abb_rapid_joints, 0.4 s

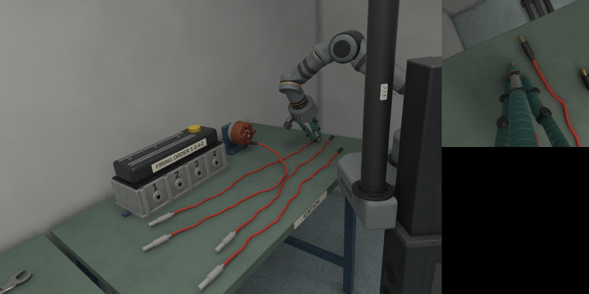R joints 31 -84 47 84 -53 72 72, 548 153 20, 31 -37 -87, -39 -89 24, 25. Torso joints 673. Base. Camera -711 444 544, 92 8 -38, 4 -99 -13
MoveAbsJ [31.2,-84.1,46.6,83.8,-52.9,72.1,72.3], vmax, fine, tool0;
g_MoveTo 25.3;
Set_torso [672.6];
Set_base [0.0,0.0,0.0];

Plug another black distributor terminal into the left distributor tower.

MoveAbsJ [31.6,-84.5,46.6,84.0,-52.9,71.5,72.9], vmax, fine, tool0;
g_MoveTo 0.0;
